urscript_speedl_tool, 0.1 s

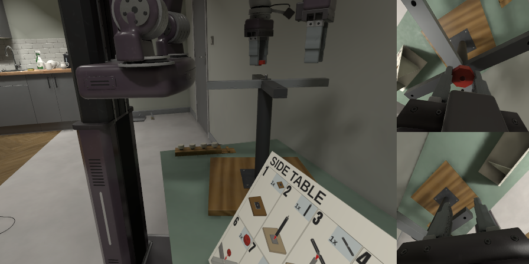R 262 23 579, -1 100 0, -56 0 -83, 43. L 192 39 821, 0 100 0, 68 0 73, 40. Base. Camera 478, -1 32 95, 100 4 0

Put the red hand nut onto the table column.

speedl(in_tool([0.000, 0.000, 0.000, 0.00, 0.00, 0.00]), a=5) # right
rq_move(139) # right
speedl(in_tool([0.001, 0.002, 0.039, 0.00, 0.00, 0.00]), a=5) # left
rq_move(160) # left
set_base([0.000, 0.000, 0.00])
